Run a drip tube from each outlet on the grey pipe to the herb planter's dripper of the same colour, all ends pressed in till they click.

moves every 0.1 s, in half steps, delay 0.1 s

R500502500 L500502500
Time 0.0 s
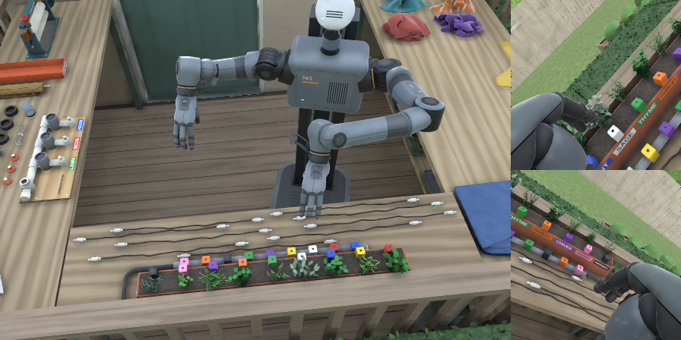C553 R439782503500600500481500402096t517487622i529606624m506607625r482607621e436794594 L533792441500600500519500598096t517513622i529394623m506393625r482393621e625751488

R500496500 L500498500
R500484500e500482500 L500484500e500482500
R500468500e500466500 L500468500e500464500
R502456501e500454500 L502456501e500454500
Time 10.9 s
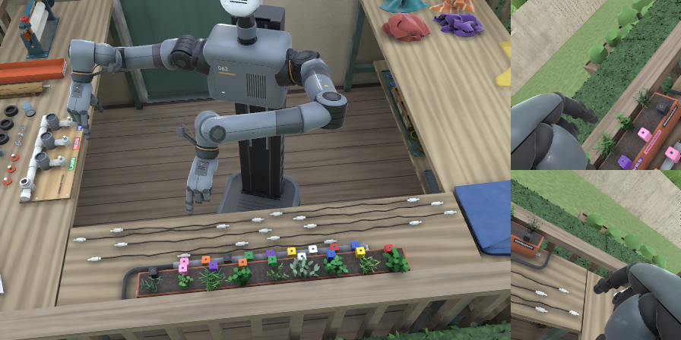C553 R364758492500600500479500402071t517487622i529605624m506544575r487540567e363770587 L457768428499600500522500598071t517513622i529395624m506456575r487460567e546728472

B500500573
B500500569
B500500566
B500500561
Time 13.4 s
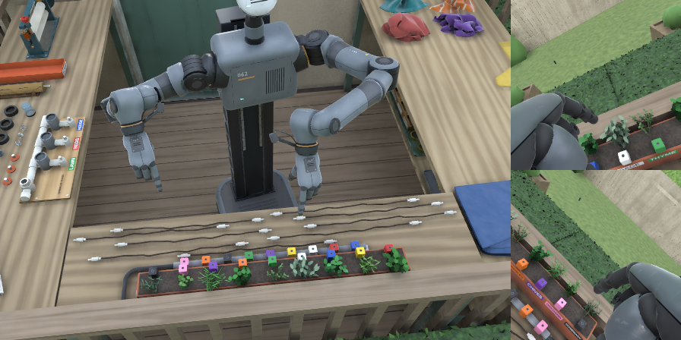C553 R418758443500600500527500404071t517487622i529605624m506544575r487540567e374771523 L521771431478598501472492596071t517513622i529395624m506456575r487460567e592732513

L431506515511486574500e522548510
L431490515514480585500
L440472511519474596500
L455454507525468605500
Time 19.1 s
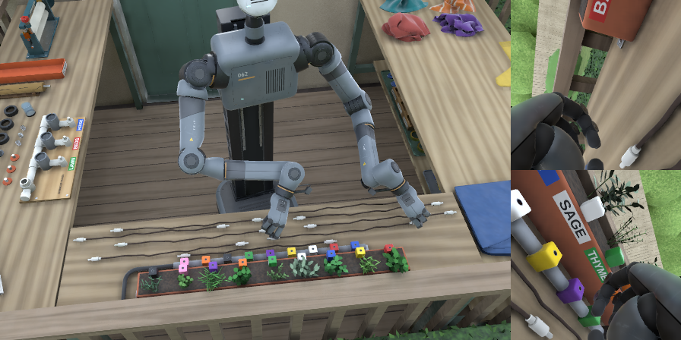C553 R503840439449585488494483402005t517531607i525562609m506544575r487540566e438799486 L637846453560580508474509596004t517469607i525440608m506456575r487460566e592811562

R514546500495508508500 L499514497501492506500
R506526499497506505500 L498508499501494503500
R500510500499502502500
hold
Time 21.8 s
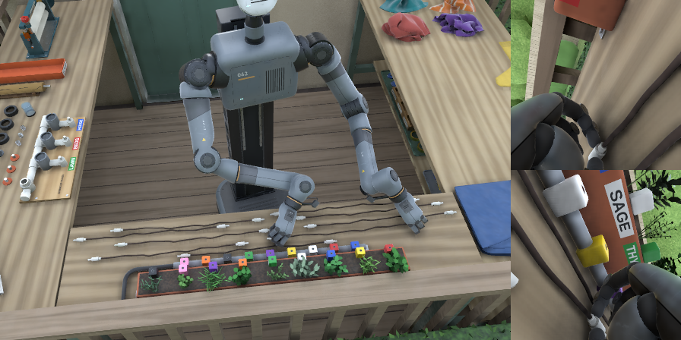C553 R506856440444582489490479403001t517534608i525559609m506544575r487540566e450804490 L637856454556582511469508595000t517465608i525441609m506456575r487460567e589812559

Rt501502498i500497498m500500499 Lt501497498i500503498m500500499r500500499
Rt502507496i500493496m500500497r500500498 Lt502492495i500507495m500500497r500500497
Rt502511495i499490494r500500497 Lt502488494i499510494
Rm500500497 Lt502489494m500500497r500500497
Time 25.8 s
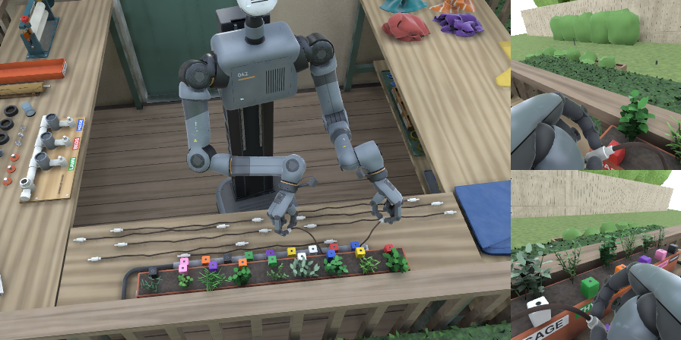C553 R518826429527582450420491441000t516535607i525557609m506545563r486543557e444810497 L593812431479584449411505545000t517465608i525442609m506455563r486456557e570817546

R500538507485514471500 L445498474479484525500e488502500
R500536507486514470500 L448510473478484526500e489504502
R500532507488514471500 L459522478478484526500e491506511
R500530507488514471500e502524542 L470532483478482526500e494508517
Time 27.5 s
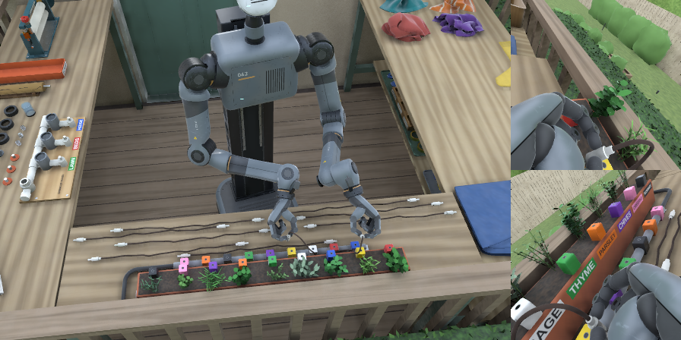C553 R519839430544552427410520460000t516535607i525557609m506545563r486543557e442819513 L578821420471548417404480522000t517465608i525442609m506455563r486456557e568820552

R509504475 L495506471481490504500e505494489
R509502475501500498500 L496506473481492504500e509492487
R508504477 L495508475481492504500e506494487
R506508480 L497512479480490501500e493498488
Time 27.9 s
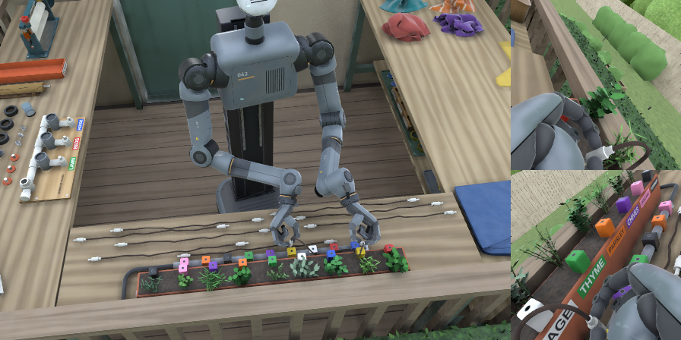C553 R520839424545552427411522460000t516535607i525557609m506545563r486543557e444818510 L577822414476535409404480518000t517465608i525442609m506455563r486456557e567819549

R504512486499500497500 L495516485482492502500
L495512492489496502500
hold
hold
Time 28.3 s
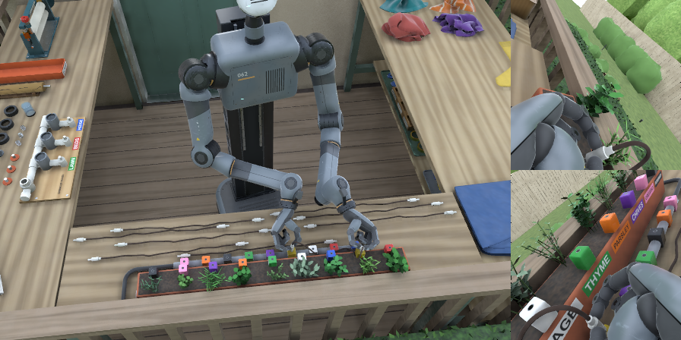C553 R521841422545551427411523460000t516535607i525557609m506545563r486543557e446817509 L576823411480525405403481515000t517465608i525442609m506455563r486456557e565819547

hold
R500504500
L500504500
R502506501 L499506502
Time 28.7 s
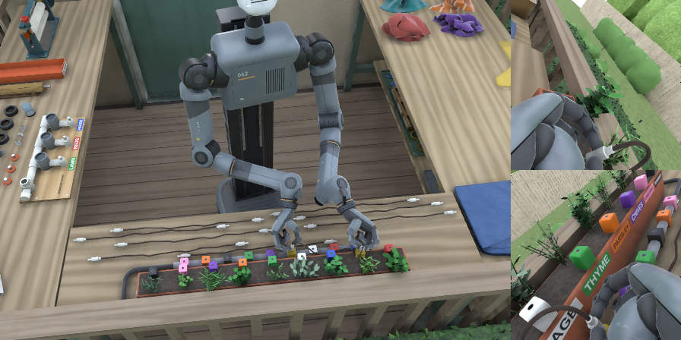C553 R521841422545551427411523460000t516535607i525557609m506545563r486543557e446817509 L576823411480525405403481515000t517465608i525442609m506455563r486456557e565819547

L501506503
L502508501
L500510500
L499510502
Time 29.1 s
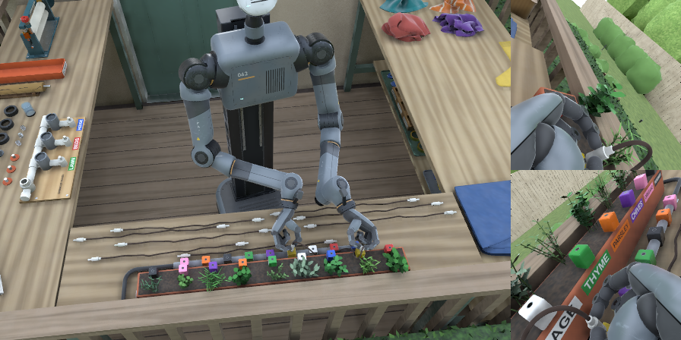C553 R521841422545551427411523460000t516535607i525557609m506545563r486543557e446817509 L577825411480525405403481515000t517465608i525443609m506455563r486456557e565819548

L501508506i499509494m500500501
L502508508t502491496i499510493
R500504500 L503506509t502489495i499512492
R500506500 L503506507t502487494i499513491
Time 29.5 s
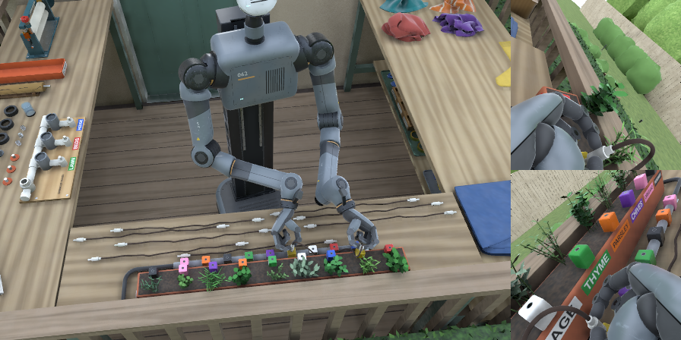C553 R521841422545551427411523460000t516535607i525557609m506545563r486543557e446817509 L577825412480525405403481515000t517465608i525443609m506455563r486456557e565819549

R500508500t504507498 L502506504t502491496i499510494m500500499
R499512502 L501508503503500499500
R499516502 L502510501508498498500t503489494i499511492
R499518502 L502510501512500496500t502491496i499509494
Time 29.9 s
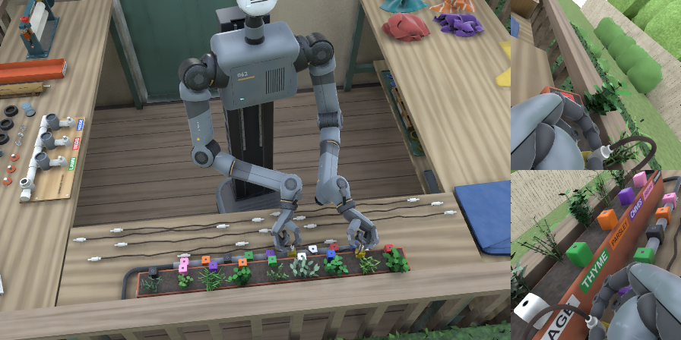C553 R521843422545551427411523460000t517535608i525557609m506545563r486543557e446817509 L577826413480526406403481515000t516465608i525443609m506455563r486456557e565820549

hold
R502506501 L502504501503500499500t502491496m500500501
L500504500t502490495
Rt502509497 Lt503488494i499511493
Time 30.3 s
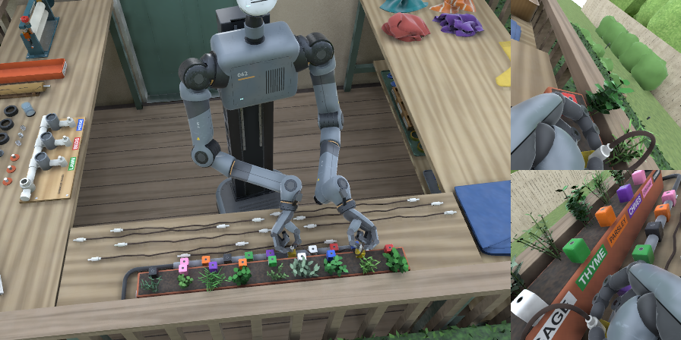C553 R521845422545551427411522460000t517535608i525557609m506545563r486543557e446818509 L577828413481531407403481514000t517465608i525443609m506455563r486456557e565819549

Rt503511495i499488491 L498502499t502491496i499508495
Rt503512495i499487491 Lt502490495i499509494
Rt504514493i499485489 Lt502491496i499508495
Rt504516492i499483488
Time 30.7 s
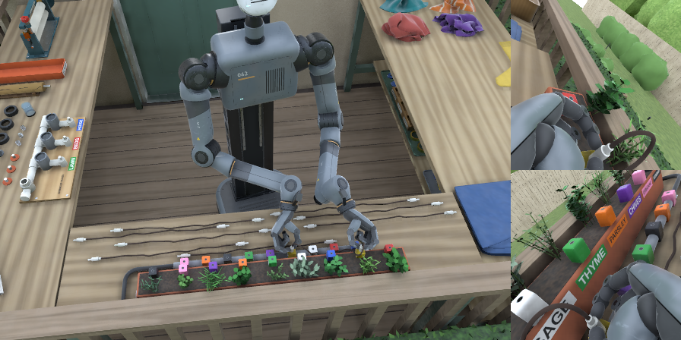C553 R521845422545551427411522460000t517535608i525557609m506545563r486543557e446818509 L577828413481531407403482514000t517465608i525443609m506455563r486456557e565819549

Rt504518491i499482486
Lt502490495i499509494
R500504500 Lt502491496i499508495
hold
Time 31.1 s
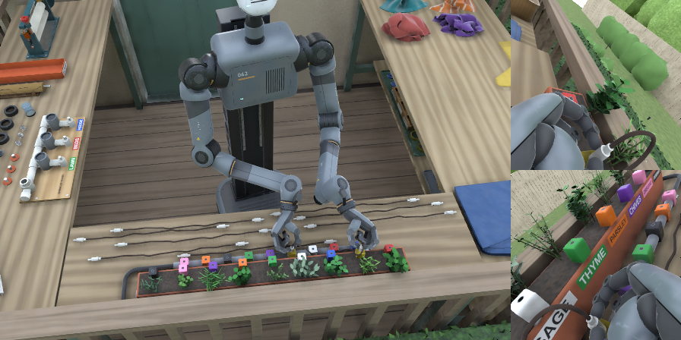C553 R521845422545551427411523460000t516535607i525557609m506545563r486543557e446818509 L577828413481531407403481514000t517465608i525443609m506455563r486456557e565819549

hold
hold
Rt504515493i499484489 L500504500t502492496i499507496
R500508500t502506498i500493496 L500506500t501497498i500503498
Rt500499500i500501500 Lt500501500i500499500
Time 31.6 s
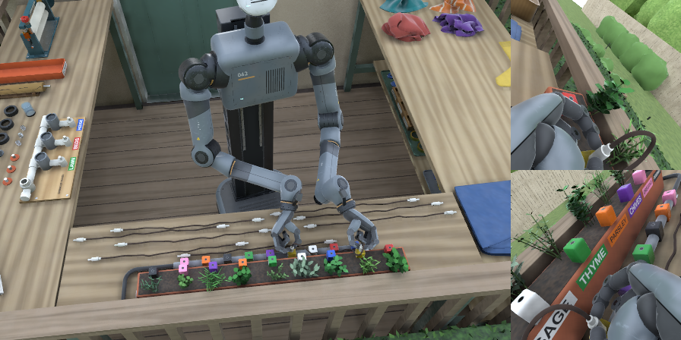C553 R521845422546551427411523460000t516535607i525557609m506545563r486543557e446818509 L577828413481531407403482514000t517465608i525443609m506455563r486456557e565819549

R500506500502500501500
R500502500503500499500t500498500i500502500 L501498498506500502500t500503500i500498500
R501496498505500496500t500497500i500502500 L502488497514500504500t500503500i500497500
R499488497508500491500t500495500i500504500 L502476494523498508500t500505500i500495500e513486473
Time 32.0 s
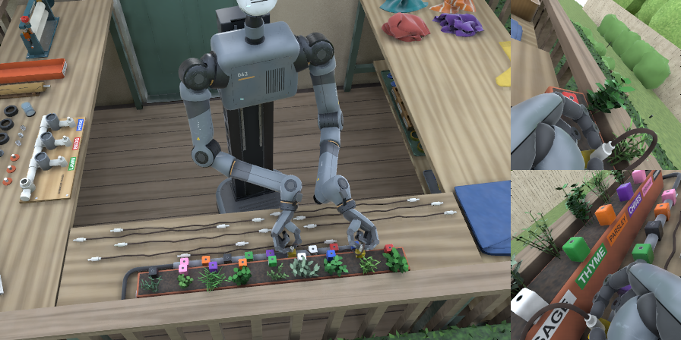C553 R521845422546552428411524460002t516534607i525559609m506545563r486543557e446818510 L577827413481534408403480513003t517467608i525441609m506455563r486456557e565819548

R500482500509500489500t500496500 L499472494528500511500m500501505r500502504e521480464
R500488500507500493500i500503500m500499504r500499504 L498482496521502509500m500502507r500503506e517484473
Rt501499500m500498507r500498506 Lm500502507r500502507e508492488
Rm500498507r500498507 L500502500503500499500t501500499m500500506r500501505
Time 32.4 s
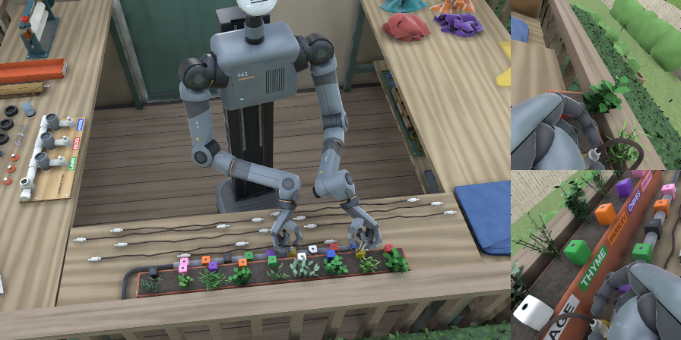C553 R521842422549553431413531462008t516530607i525563609m506544565r487542559e446818510 L577823412478546414404472510008t517471608i525437609m506457569r487459561e568816543

Rm500500506r500499505 Lm500499505r500500504
Rm500501505r500500504
Lr500500502
hold
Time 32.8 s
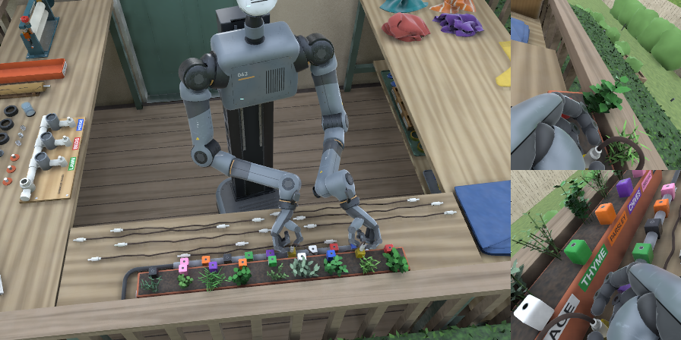C553 R521842422549553431413531462008t517529607i525564609m506544573r487540565e446818510 L577823412478547414404473510008t517471607i525437609m506456575r487459566e568816542

Rm500500501r500500501
hold
hold
hold
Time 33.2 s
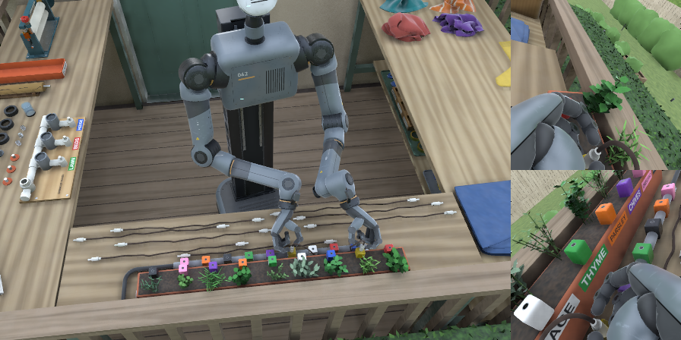C553 R521842422549553431413531462008t517529607i525564609m506544575r487540567e446818510 L577823412478547414404473510008t518471607i525437609m506456575r487459567e568816542

hold
hold
hold
hold
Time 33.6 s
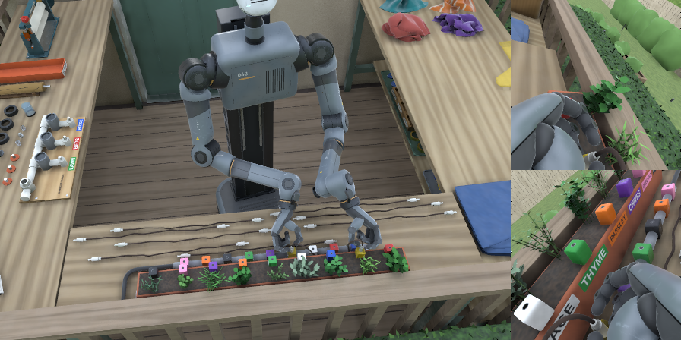C553 R521842422549553431413531462008t517529607i525564609m506544575r487540567e446818510 L577823412478547414404473510008t518471607i525437609m506456575r487459567e568816542

R498500499t500503500i499495499 L502500501t500497500i500504500
Rt500504500 L501496503t500496500i500505500
Ri499495499 Li500505500
Rt500503500i499495500 L500504500t500497500i500505500
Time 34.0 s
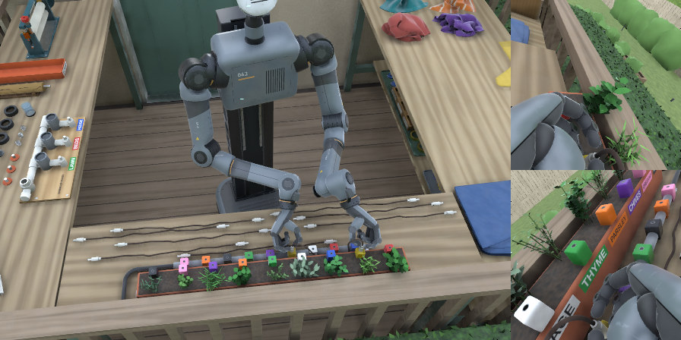C553 R521842422549553431413531462003t517532607i525559609m506544575r487540567e446818510 L577823413478547414404473510003t518468607i525441609m506456575r487459567e569816543

Li500505500
Rt500502500i499496500 Lt500498500i500505500
Rt500499500i500499500 Lt500497500i500505500
Rt501503498i500496497m500500499r500500499 L500504500t500499499i500502498
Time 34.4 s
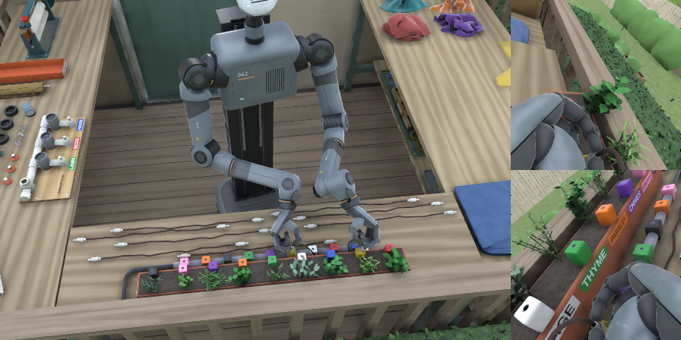C553 R521842422549553431413531462000t517534608i525555609m506544575r487540567e446818510 L577823412478547414404473510000t518466607i525446609m506456575r487459567e569816543

R500508500t502507496i500493495m500500497r500500497 L500508500t501493496i500506495m500500498r500500498
R499514502t502510495i499491494 L500514500t502486493i499513491m500500497r500500497
R497520501t501507497i499493496m500500497r500500497 L502520501t502484493i499515491
R496528502t501509496i499492495m500500497r500500497 L503530502m500500497r500500497
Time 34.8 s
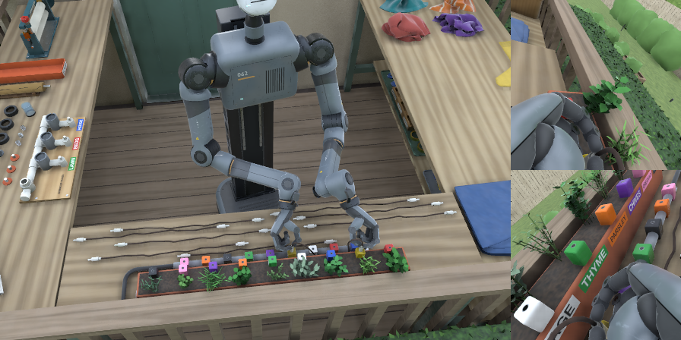C553 R521842422549552430413531462000t517534607i525554608m506544572r487540564e445818510 L577823412478546414404473510000t518466607i525447609m506456573r487459564e568816543

R496540502t502510496i499491495m500500497r500500497 L505540503m500500497r500500497
R495548504t502512494i499490494m500500497r500500497 L506550502m500500497
R495548504t503516493i499488494m500500497r500500497 L506550502i499515489m500500497r500500497
R497548505m500500497 L508548503
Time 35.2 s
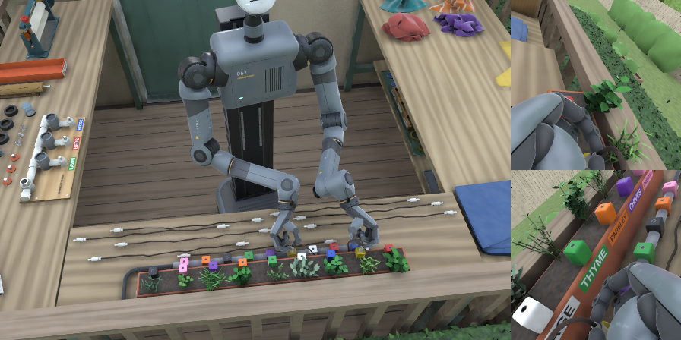C553 R521843421550550429413531461000t517533607i525553607m506544568r487541560e446818510 L577824413477544413404473511000t519465607i524447610m506456569r487459561e568816543

Rt503516492m500500497r500501498 Lm500500497r500500497
Rm500500497r500501498
R498544506t503515493i499490495 L506546502t500486494i499514490m500500497r500499498
R499534504t502512495i499492497m500501498r500501499 L506534502t499489496i499511493m500500497
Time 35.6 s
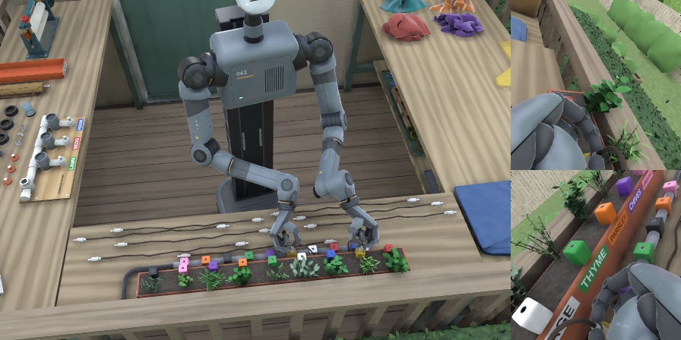C553 R521843421550550430413531461000t517533608i524552607m506544565r487541558e446818510 L577824413477544413404473511000t519466607i524447610m506456566r487459558e568816543

R501522503t502510496i500494498r500501499e494500498 L504522501t499491497i499509494m500499498r500499499
R502514501t502509496i500495498r500501499 L504512501t499492498i500508495r500499499
R503506499t502508497i500496499 L502506501t499494498i500507496r500499499e504498501
R502502501t502507497i500497499 L502502501i500506496e504498501
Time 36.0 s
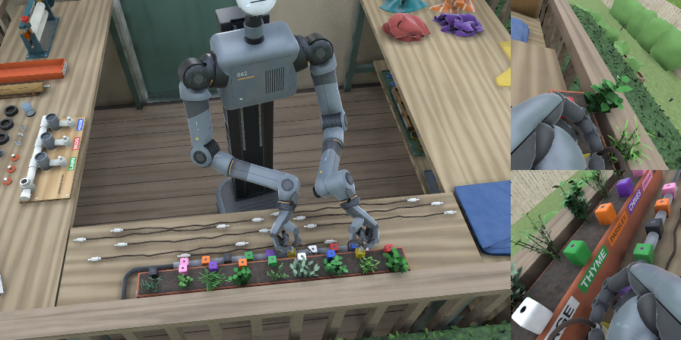C553 R521842421549553431413531462000t516533608i524552607m506545563r486543556e445818509 L577824413478546414404473510000t519466608i524447610m506455563r487458557e568817543

R502500501 L502500501t499495498e503498499
R500498500t502505498i500497499m500500501r500500501 L500498500e501498498
R498496499t501504498i500498499m500500502 L499498502i500505497m500500501r500500501e501496498
Rt501504499m500499503r500499503 L499498502t500496499i500504498m500501502r500500502
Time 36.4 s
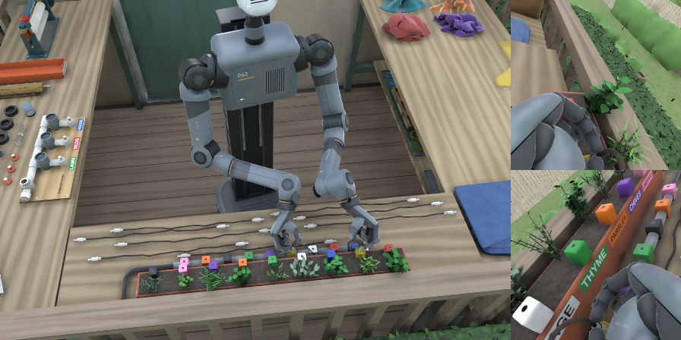C553 R521842422549553431413531462000t516534608i524553608m506545564r486543557e445818509 L577823413478547414404473510000t517466608i524447610m506455563r486457556e569816543

Ri500498499m500499503r500499503 Lt500497499m500501503r500501503
R500500500m500499503r500499503 Lm500501503r500501503
Lm500500503
hold
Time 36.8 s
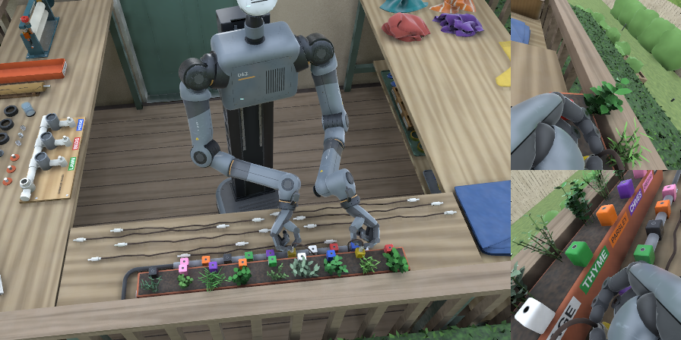C553 R521842421549553431413531462000t516534608i524553608m506544567r487542560e445818509 L577823413478547414404473510000t517465608i524447610m506456567r487458560e569816543

hold
Rt502504498i500497499 L497502501
L496502499
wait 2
R497502501t502503498i500499499 L497502501t501498499i500503498m500500501r500501501
R496500502t502500499i500504500m500500503r500499503 L498502503t500502500i500497499m500500503r500501503
R496500502t502496499i501509500m500500506r500499505 L497502505t501505500i501492499m500500505r500501505
R494500506t501495500i501510500m500500506r500499505 L500502507t500507500i501490499m500500505r500501505
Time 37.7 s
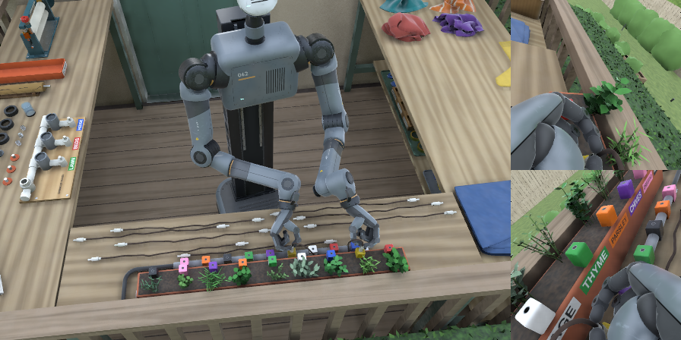C553 R521841422549553431413531462000t516534608i525555609m506544570r487541562e445818509 L577823413478547414404473510000t517465607i525445609m506456570r487459562e569816543

R492500509r500500504 L504502512m500500504r500500504
R490498515 L505502518
R491496518 L506502520
R490496520 L507502522
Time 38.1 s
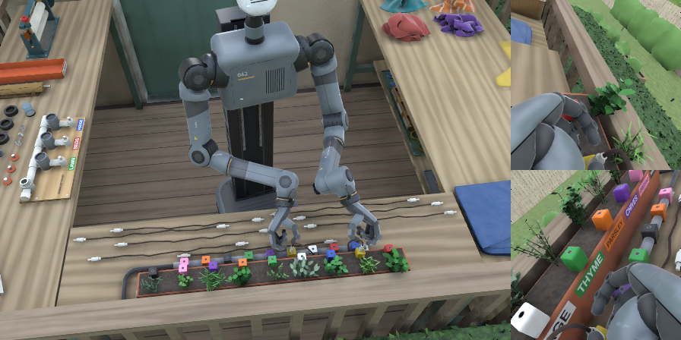C553 R519840424549553431413531462008t517529608i525563609m506544574r487540567e443818511 L577822416478547414404473510008t517471607i525436609m506456575r487460567e569817545

R489496521 L507502522
R488498526501498503500 L505502522501500498500
R489496528501490513500e487510523 L502504523509502494500
R488496530504482524500e485510523 L502504523519506489500
